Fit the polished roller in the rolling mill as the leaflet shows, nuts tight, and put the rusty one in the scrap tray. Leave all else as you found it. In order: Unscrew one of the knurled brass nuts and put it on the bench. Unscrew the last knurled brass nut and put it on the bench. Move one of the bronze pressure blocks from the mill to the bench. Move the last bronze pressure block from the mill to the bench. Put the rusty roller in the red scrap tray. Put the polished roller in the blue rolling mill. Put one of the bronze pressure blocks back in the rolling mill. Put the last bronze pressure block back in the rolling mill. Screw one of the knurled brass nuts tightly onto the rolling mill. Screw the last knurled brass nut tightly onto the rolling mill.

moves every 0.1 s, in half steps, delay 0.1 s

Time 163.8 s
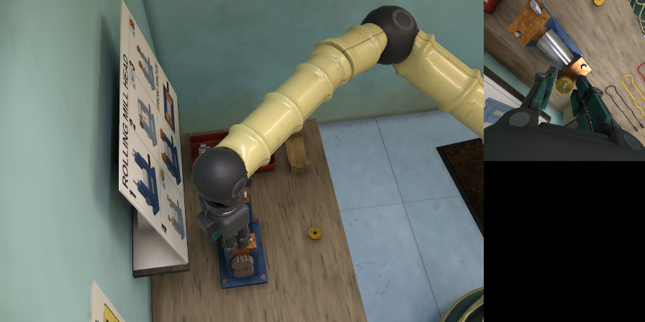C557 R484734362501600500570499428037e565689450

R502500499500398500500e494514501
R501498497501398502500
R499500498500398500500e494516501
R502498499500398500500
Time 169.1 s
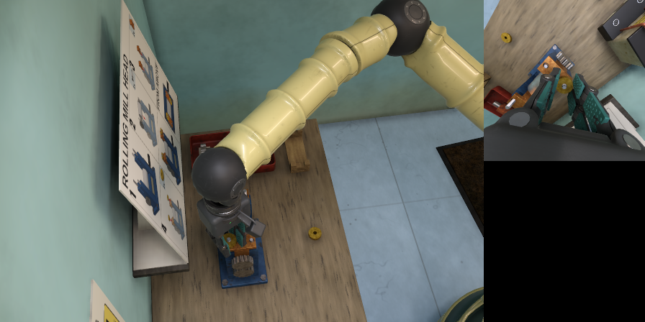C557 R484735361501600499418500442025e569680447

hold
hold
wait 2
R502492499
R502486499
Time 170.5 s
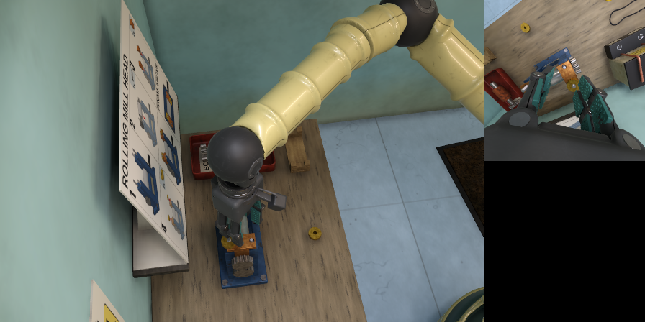C557 R492725366500600499444499417046e574680454

R553504525503426501500e519534547
R555504524500426500500e521534546
R553512525500426500500e520538544
R547520522502426499500e515542540
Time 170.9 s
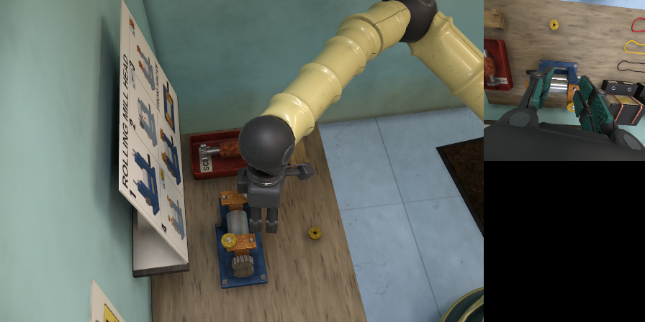C557 R504727372499600499499499400046e578688465

R541530520502426499500e513544536
R538538518502426499500e512546534
R535546517502426499500
R531552515502426499500
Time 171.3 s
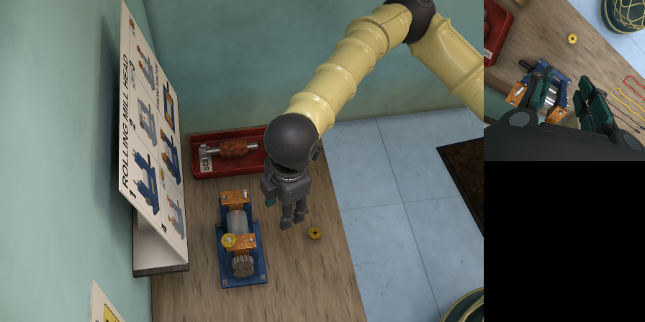C557 R513733377499600500553500415046e581698474

R530554513501426497500
R531554515499426498500
R531554515500426500500
R531554515500426500500
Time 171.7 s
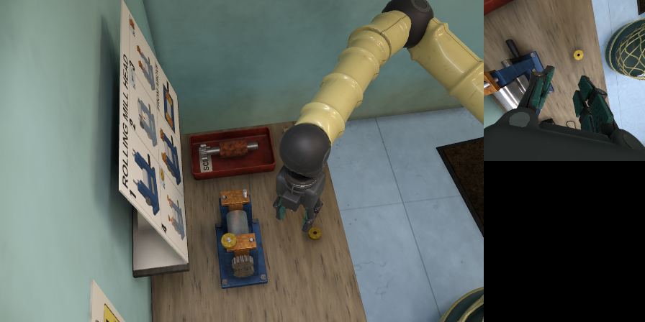C557 R520745380499600499590500457046e584708480

R531554515502424499500
R531554515502424499500
R531552515500428500500
R530550513500432500500
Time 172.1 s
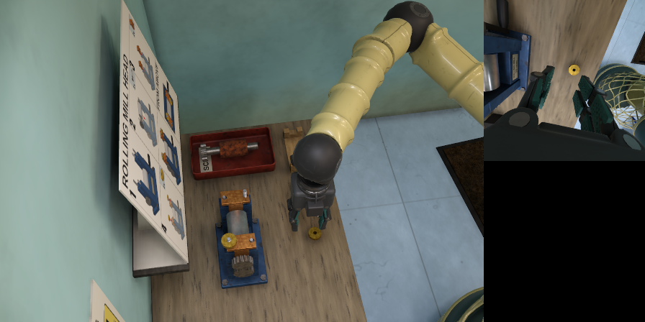C557 R526757384499600500599501513046e588717486

R522538511500446500500
R515524506500464500500
R508512502502482499500
hold
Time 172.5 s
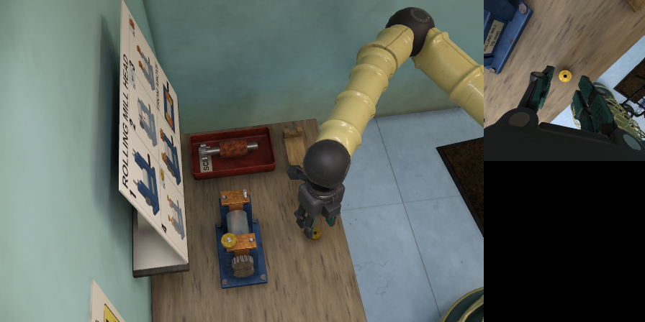C557 R531766386499600499585501552046e592725489

R502500499500500500500
hold
R500500500
R499512498
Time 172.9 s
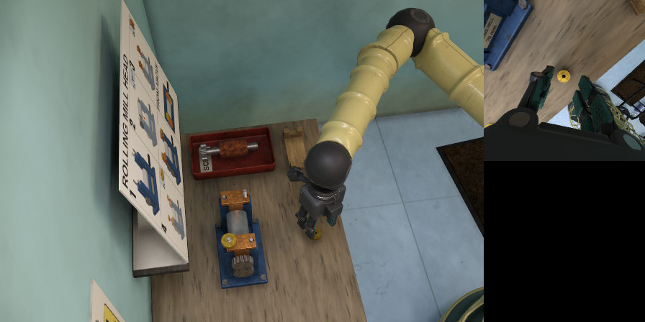C557 R532766387499600500584501554046e592725490

R501528497
R502546499
R500554500
R502542499
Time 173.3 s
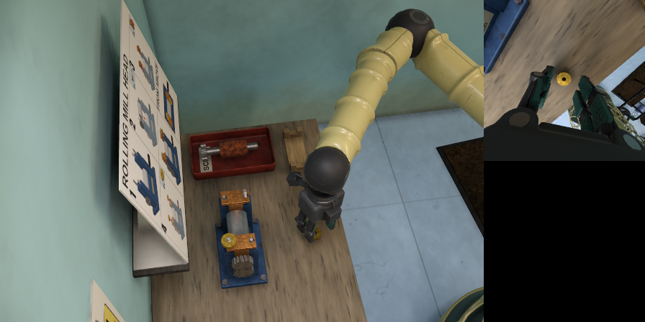C557 R531773386500600500584500554046e592726490

R501524497
R501510497
hold
hold
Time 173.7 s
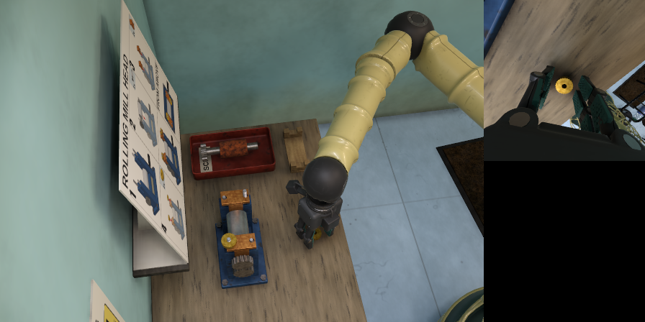C557 R531779386500600500584500554046e592728490

R500498500500500500470
hold
hold
hold
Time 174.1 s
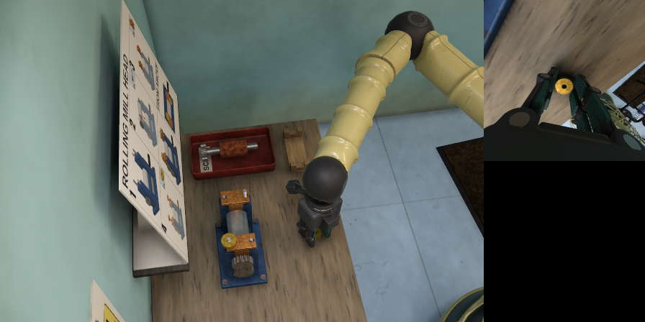C557 R531779386500600500584500554025e592728490

hold
hold
R499478498500498500500
R496456500500494500500
R484430500500486500500e491482491
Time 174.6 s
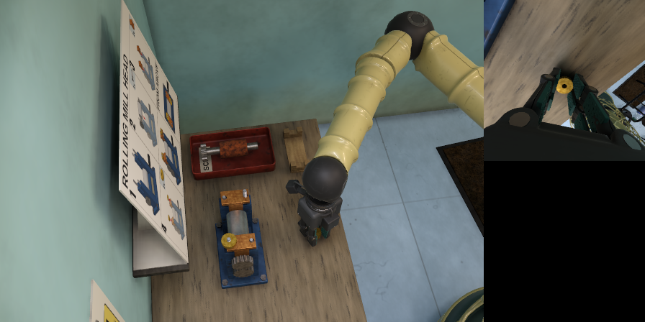C557 R531778386500600500584500554025e592728490

R470414501500476500500
R462408501502466499500
R457406501502462499500
R457406501500462500500
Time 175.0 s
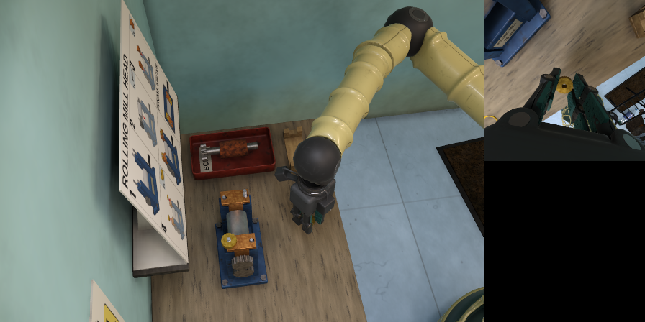C557 R525760387500600500573500568025e589721487

R455408502501462502500
R454410503501460502500
R453414501501460502500e478456469
R445422504501464502500
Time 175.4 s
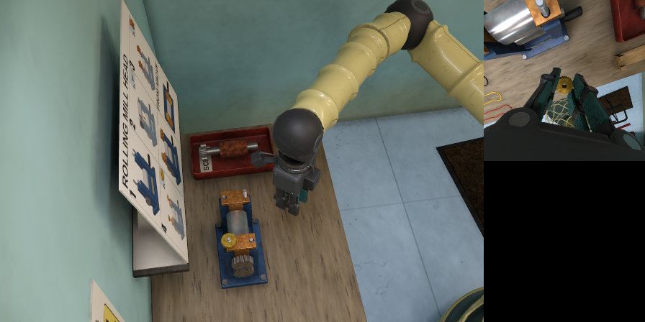C557 R515740387500600499550500587025e585710481

R436436504500466500500
R433454503500468500500
R433472503501472502500
R445494504502480503500
